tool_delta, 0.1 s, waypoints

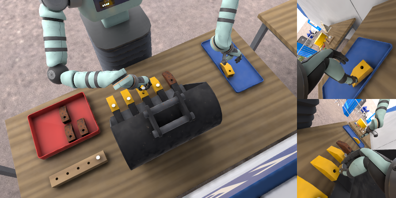R -66 922 511, 0 100 0, 89 0 45, 10, tips 13 27 104, 20 51 106, 5 49 105. L 386 964 677, 0 100 0, -97 0 -23, 52, tips 12 -7 105, 17 -71 106, 3 -71 105. Base. Camera 1051, -4 90 44, 100 4 0

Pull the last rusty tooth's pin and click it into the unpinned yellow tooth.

R500500501500500500490t502513496i498492498m500494497 L500500500500500500501t500501500i500500500m500500500 B501500500
